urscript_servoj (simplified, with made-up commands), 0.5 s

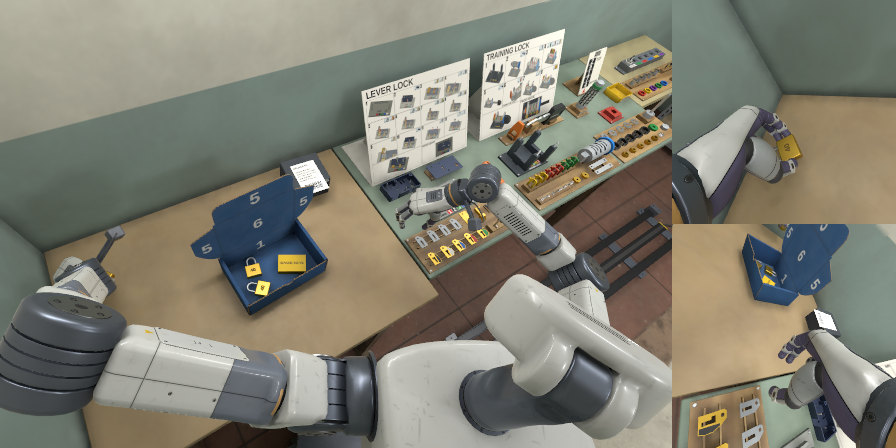R joints 63 34 -56 101 85 -76 -25, 519 -51 112, 2 1 -100, 13 99 1, 46, tips 15 16 124, 24 77 125, 6 78 125, -10 40 67, -21 39 59. L joints -2 129 -56 102 55 -13 121, 344 710 92, 21 -7 -97, -33 -94 0, 34, tips 15 -22 124, 23 -71 125, 6 -71 125, -10 -42 56, -22 -42 51. Torso joints 621. Base. Camera -4 271 934, 52 -11 -84, -2 -99 12
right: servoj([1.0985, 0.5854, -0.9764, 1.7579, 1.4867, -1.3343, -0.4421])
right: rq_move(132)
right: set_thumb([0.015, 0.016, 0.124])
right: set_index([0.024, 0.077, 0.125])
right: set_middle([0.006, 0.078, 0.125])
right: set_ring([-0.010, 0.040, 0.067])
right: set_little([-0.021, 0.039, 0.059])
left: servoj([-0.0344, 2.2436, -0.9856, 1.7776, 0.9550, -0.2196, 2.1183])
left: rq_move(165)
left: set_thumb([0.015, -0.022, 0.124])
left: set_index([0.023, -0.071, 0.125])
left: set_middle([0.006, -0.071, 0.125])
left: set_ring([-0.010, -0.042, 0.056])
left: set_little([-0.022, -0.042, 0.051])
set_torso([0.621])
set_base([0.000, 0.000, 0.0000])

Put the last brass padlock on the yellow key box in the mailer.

right: servoj([1.0978, 0.5856, -0.9769, 1.7582, 1.4856, -1.3339, -0.4422])
right: rq_move(131)
right: set_thumb([0.015, 0.015, 0.124])
right: set_little([-0.020, 0.039, 0.059])
left: servoj([0.1311, 2.2590, -1.1089, 1.8522, 0.7248, 0.0037, 1.9555])
left: rq_move(204)
left: set_thumb([0.017, -0.054, 0.114])
left: set_index([0.021, -0.054, 0.120])
left: set_middle([0.005, -0.055, 0.119])
left: set_ring([-0.010, -0.043, 0.055])
set_base([0.000, 0.000, -0.0001])
